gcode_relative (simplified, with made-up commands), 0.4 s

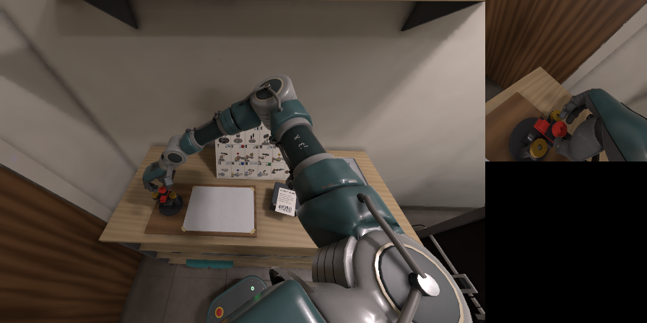R 561 79 154, 3 6 -100, 40 91 7, 30, tips 15 25 124, 24 69 125, 7 69 126, -10 40 66, -22 39 59. Base. Head -29 50. Camera 122 -39 705, 56 -31 -77, -49 -87 0

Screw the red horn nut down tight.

G91 G1 X0.4 Y0.1 Z-1.0 A-1.1 B0.3 C26.7 S29.5
